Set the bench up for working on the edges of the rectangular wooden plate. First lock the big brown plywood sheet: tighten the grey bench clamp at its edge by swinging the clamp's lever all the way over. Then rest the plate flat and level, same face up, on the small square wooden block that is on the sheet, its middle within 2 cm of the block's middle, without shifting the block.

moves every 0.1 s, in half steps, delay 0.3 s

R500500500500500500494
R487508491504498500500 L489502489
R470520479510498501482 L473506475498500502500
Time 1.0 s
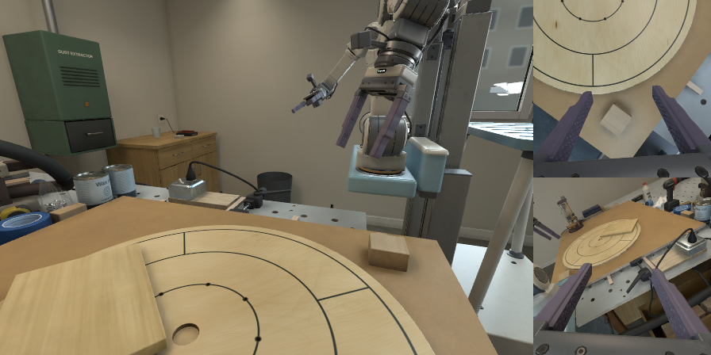C517 R533507515449528419430541559080e604443524 L538523364463592490462495592080e582443438

R444536463518494500500 L451512453498502504500
R424554445526492501488 L431516433497502506500
R413566430532490501500 L414520420497502506500
R411574418536490500487 L401522415495502509500
R420578407538488500500 L393522418495502509500
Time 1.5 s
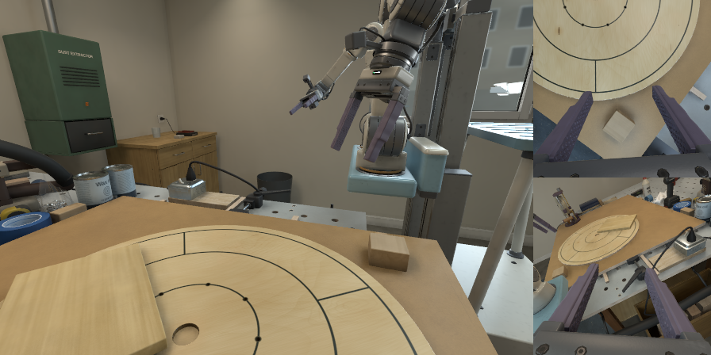C517 R527510511450533420429538560051e603443525 L534524360462592489463495593080e581442434

R430580400538486500488 L390524421495502509500
R443584393538486500500 L386524425495502509500
R455586390538484498487 L384526429495502509500
R471590386538484498500 L381526435495502509500
R485592387538482498488 L380526442495502509500
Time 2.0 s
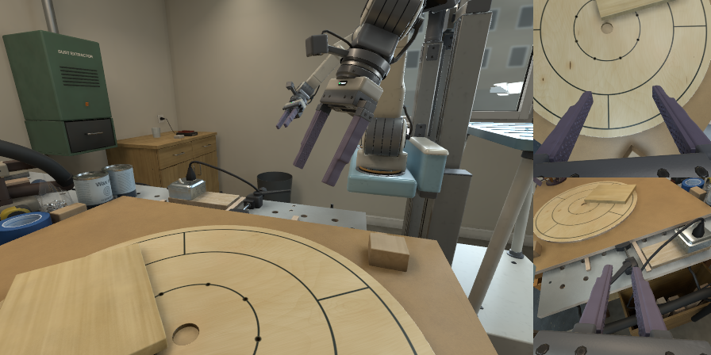C517 R510526493457553427423522560025e592444524 L513529343457590487465496593080e572444414

R501598389536482498500 L376528448495502509500
R514600394536480498500 L375528452495502511500
R524604401534480497500 L373532458495502511500
R531604410532480497500 L372532463495502511500
R533594428528482495500 L370534471495502509500
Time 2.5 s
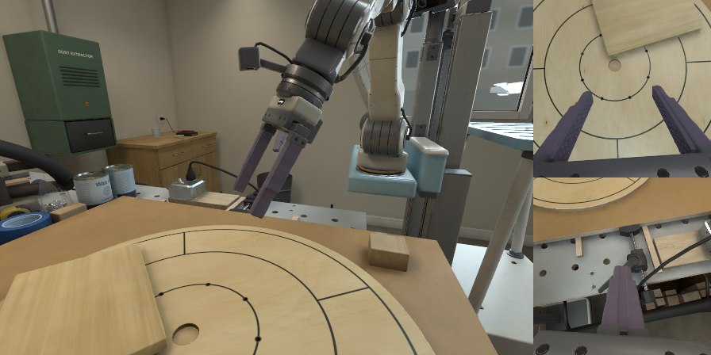C517 R506545470467572439416508554000e580448516 L488534330453587486466497594080e558452398

R529576447522486496500 L369536477495502509500
R521550466 L372542483495502509500
R510526483506496499500 L372546491495502509500
L377550496495502509500
L384552504495500509500
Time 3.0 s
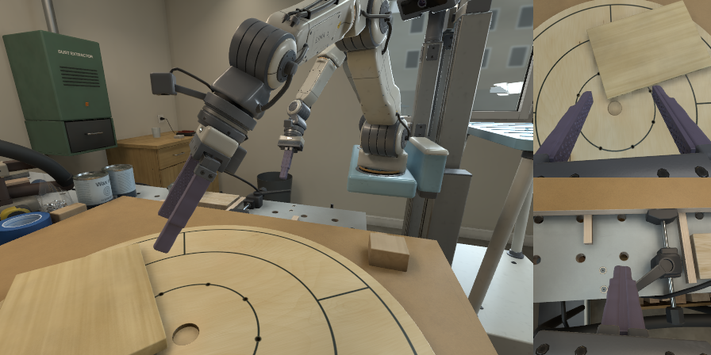C517 R512564454476584451410500544000e571454503 L461541323447583484468498595080e543465387

L402548506495500509500
L422538508
L450524505496502504500
L474512503
hold
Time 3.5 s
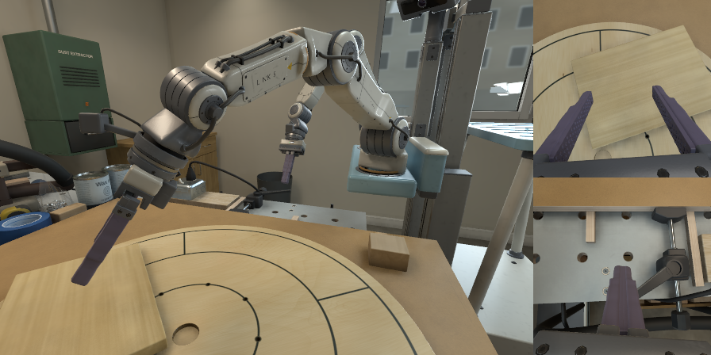C517 R512567453477585452410500543000e569455501 L438552323443580482469499595080e528482383

hold
hold
hold
R500522504 L500500500
R501546508
R500566516
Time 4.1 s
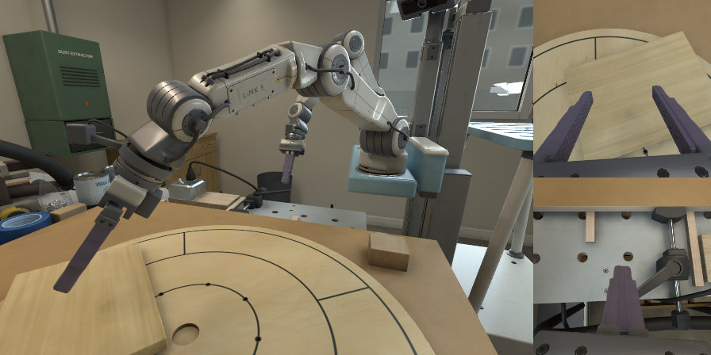C517 R512566453477585452410500543000e569455501 L433554324442579481469500595080e524487383

R500568524
R500550538
R497530553
R490512565
R485504574
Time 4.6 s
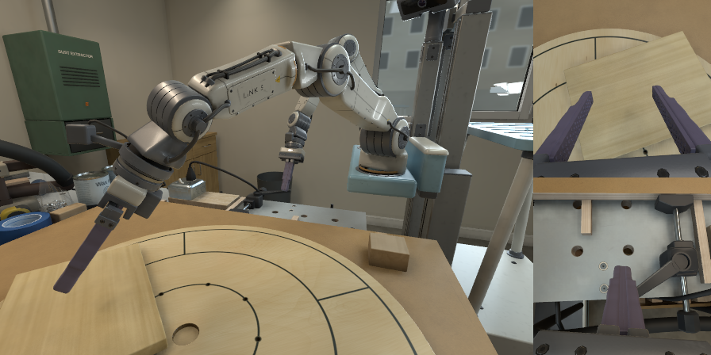C517 R512575455477585452410500543000e564459500 L433554324442579481469500595080e524487383

R474502577
R465498574
R453496569
R442494566
R432494559
